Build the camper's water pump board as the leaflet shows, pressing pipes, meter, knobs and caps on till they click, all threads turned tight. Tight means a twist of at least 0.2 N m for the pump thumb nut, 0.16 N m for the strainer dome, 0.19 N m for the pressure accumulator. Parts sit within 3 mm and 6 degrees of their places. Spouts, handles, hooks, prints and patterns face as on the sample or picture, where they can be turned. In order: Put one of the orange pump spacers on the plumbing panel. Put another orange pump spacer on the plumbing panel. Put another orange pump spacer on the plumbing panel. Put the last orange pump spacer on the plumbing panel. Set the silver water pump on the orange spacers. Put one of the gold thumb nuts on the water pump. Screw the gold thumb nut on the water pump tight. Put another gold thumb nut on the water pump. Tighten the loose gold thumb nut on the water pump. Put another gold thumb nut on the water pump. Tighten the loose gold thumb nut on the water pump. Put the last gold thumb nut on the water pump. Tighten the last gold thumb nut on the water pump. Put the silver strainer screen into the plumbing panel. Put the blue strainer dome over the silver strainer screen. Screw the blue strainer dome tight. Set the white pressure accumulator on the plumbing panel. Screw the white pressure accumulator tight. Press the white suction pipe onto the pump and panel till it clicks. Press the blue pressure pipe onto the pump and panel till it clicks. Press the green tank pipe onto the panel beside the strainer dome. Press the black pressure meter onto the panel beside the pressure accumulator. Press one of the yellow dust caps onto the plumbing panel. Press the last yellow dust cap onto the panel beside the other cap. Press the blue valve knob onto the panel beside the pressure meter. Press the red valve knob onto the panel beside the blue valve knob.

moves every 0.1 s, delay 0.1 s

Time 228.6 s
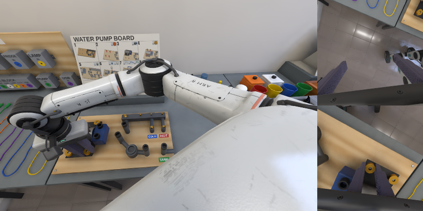C549 R429618292500600501405500470025e500546317 L376563227500600500583500556128e386527159 E466549

R500500499499558500500
R500500499500558500500
R500500499500558500500
R500500499500558500500
R500500499500558500500
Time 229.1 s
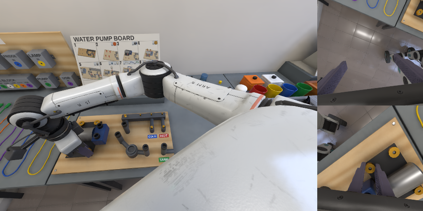C549 R429619292500600500431500573025e500547317 L376563227500600500583500556128e386527159 E466549

R500500499500557500500
R500500499500557500500
R500500499500558500500
R500500499500558500500e502509499
R500500499500558500500
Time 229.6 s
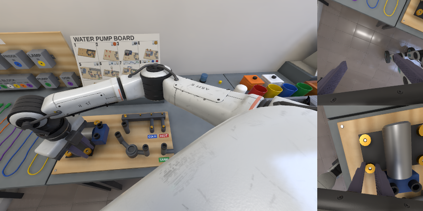C549 R429619292500600500534500594025e500549317 L376563227500600500583500556128e386527159 E466549

R500500499500558500500
R500500499500558500500
R500500499500558500500
R500500499500558500500
R500500499500558500500
